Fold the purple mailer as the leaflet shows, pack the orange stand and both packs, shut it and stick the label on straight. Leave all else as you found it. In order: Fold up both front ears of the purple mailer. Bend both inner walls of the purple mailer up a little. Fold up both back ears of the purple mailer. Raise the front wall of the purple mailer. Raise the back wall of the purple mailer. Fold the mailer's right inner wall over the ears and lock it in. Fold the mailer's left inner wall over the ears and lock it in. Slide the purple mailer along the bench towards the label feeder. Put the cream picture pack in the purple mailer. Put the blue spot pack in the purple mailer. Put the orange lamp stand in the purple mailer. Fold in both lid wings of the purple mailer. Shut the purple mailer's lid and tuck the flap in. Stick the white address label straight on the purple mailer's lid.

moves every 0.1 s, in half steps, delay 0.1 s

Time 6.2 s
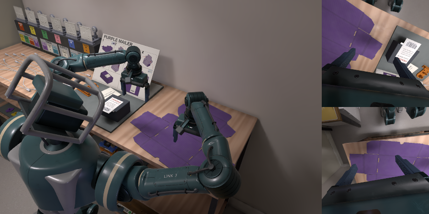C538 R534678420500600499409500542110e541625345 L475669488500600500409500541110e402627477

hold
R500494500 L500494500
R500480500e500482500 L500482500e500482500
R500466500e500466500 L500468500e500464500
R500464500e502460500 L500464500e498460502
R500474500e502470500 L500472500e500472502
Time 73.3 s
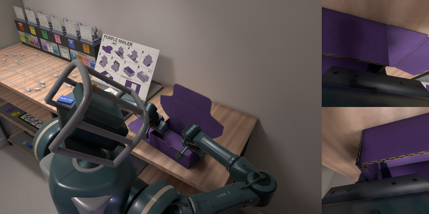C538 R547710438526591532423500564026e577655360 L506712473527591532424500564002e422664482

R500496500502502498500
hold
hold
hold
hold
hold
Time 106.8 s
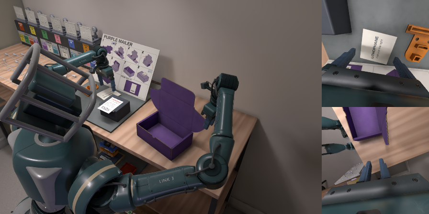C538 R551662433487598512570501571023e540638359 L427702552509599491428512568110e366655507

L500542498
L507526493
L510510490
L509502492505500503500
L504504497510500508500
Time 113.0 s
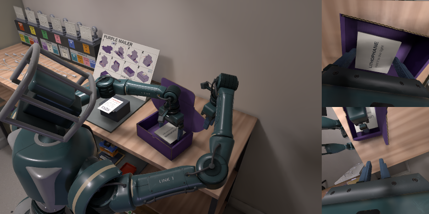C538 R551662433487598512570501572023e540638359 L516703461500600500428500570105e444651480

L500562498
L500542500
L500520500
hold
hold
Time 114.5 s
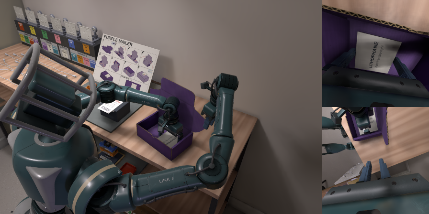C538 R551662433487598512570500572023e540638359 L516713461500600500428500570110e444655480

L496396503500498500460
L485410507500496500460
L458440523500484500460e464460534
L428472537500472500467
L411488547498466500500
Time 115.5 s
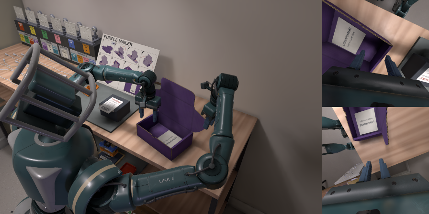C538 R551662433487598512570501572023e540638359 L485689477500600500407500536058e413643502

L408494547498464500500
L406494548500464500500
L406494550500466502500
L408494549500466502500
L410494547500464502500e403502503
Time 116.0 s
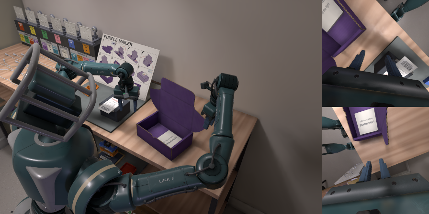C538 R551662433487598512570501572023e540638359 L460687489500600500400500504058e386645509

L408492547500464502500e399500496
L408492549500466502500
L408494549500466500500
L408494547500464500500
L408494547500464502500
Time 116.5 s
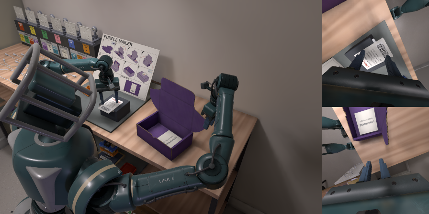C538 R551662433487598512570501571023e540638359 L436686502501600500404501471058e360647505

L408492549500466502500
L408492549500466500500
L408494549500464500500
L408494549500464502500
L408494547500466502500
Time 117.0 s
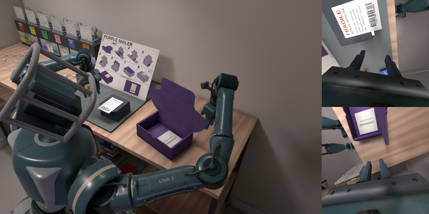C538 R551662433487598512570500572023e540638359 L411684515500600500419500442058e340653496

L408492547500466500500
L408492549500464500500
L408494549500464502500
L413502546500466502500
L421510541500468502500
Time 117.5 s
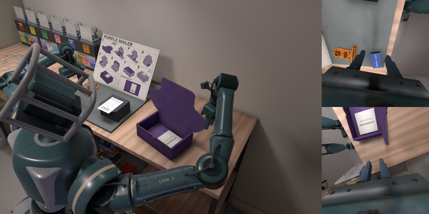C538 R551662433487598512570500572023e540638359 L386682528500600500442500419058e329656487

L437530533500470500500
L454552526500474500500
Re500498500 L467570517500476502500e481516477
L476574511502478502500
L489548506502488500500
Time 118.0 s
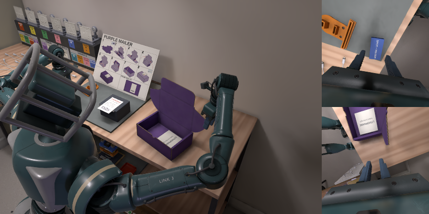C538 R551662433487598512570501571023e540638359 L372694535500600499464499407058e323659481

L496520501
hold
hold
L499516496
L498532492500498500500
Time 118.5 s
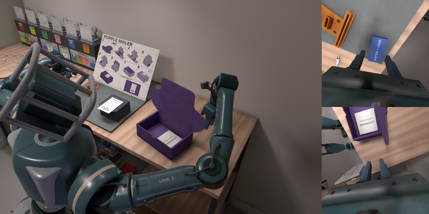C538 R551662433487598512570500572023e540638359 L371699535500600500467500405058e322660480

L497538495
L498532498
L500528500
L500526500
L500518500
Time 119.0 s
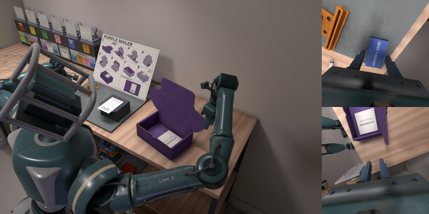C538 R551662433487598512570500571023e540638359 L371708534500600500468500405058e321660479

hold
hold
hold
L500500500500500500497
hold
L500500500500500500497
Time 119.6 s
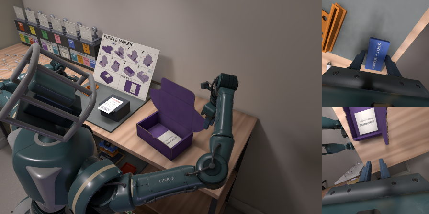C538 R551662433487598512570500572023e540638359 L371710534500600500468500405055e321660478

L500500500500500500497
hold
L500500500500500500497
hold
L500500500500500500497
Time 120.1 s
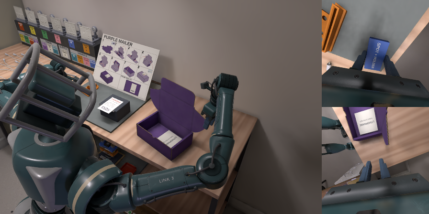C538 R551662433487598512570500572023e540638359 L371710534500600500468500405048e321660478

hold
L500500500500500500497
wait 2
L500470500
L502438500500500500497
L502412500
L502402500500502500500
L513410495500506500500
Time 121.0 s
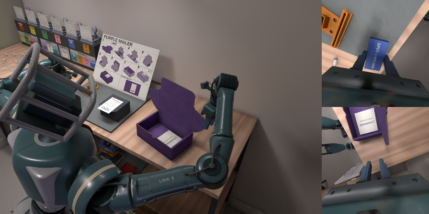C538 R551662433487598512570500572023e540638359 L371696534500600500468500405048e323659481

L528430486500512500500
L552460477500524500500
L573486469500534500500
L584500462498538500500
L586502462498536500500
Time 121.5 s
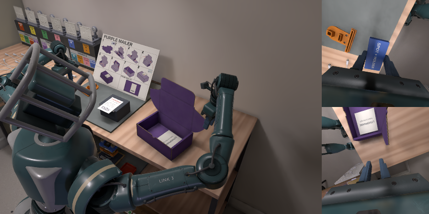C538 R551662433487598512570500572023e540638359 L384683529500600500450500414048e329656488

L584502462500536500500
L584502462500538500500
L586502460500538500500
Re500500502 L584502462500538498500e550478533
L584502462500538498500
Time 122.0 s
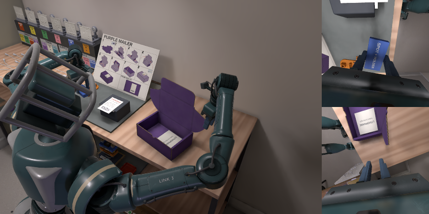C538 R551662433487598512570500572023e540638359 L406684518499600500423500436048e341652497

L584500462500538500500
L584502462498538500500
L584500462500538498500
L584500462500536498500
L584500462500536500500
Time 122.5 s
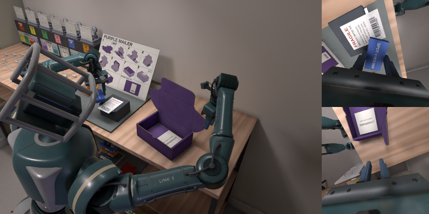C538 R551662433487598512570500572023e540638359 L429684509500600500406500466048e359648505

L584502462500538500500e581482518
L586502462500538498500e578480513
L584500462500538498500e586488509
L584500462500538500500e587492505
L584502462500538500500e584490499
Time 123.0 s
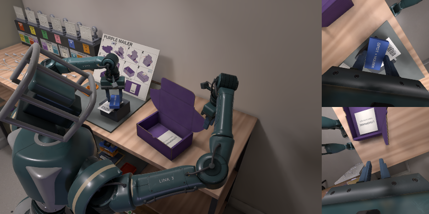C538 R551662433487598512570500572023e540638359 L452684499500600500400500501048e382644508

L584502462500538498500
L584500462500536498500
L584500462500536500500
L584502462500538500500
L584502462500538498500
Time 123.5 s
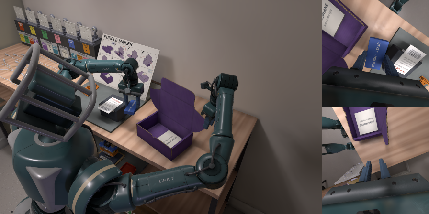C538 R551662433487598512570500572023e540638359 L474684489499600500406499535048e405642505

L582506463500538498500
L580514461500538498500
L578524460500538500500
L570528463502534500500
L544520477502522498500
